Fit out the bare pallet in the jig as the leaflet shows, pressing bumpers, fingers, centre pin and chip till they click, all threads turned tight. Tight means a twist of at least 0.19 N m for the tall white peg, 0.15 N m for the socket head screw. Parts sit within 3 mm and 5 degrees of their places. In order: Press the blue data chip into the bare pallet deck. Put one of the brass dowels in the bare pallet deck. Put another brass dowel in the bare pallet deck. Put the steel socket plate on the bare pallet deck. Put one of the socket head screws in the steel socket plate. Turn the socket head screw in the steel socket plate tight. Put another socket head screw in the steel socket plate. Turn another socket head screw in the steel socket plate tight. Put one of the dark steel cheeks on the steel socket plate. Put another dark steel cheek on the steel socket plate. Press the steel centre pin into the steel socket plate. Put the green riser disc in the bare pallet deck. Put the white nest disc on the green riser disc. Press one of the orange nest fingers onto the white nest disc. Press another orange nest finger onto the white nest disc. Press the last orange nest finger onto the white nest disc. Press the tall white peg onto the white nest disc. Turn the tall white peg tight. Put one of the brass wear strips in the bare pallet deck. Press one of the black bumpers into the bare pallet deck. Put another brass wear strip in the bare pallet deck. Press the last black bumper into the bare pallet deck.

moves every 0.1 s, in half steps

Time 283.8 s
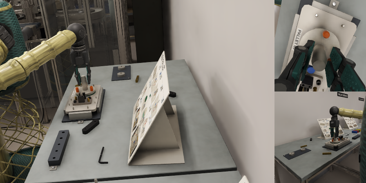C525 R422639599499600501598501520034e345604509

R499498502498398499500
R499498502500398500500
R500500500500398500500
R500500500500398500500
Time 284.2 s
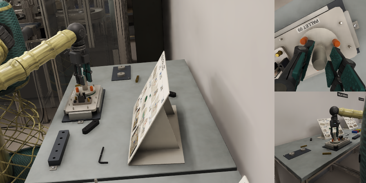C525 R422639599500600500557500582034e345605509

R499500502500398500500
R499498502498398499500
R500498500498398499500
R500500500500418500500
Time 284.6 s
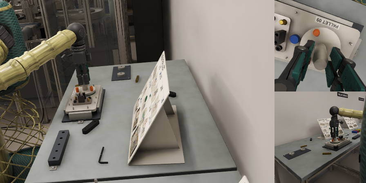C525 R422638599500600500493500600034e346605509

R499500502500458500500
hold
hold
R499498502500544500466
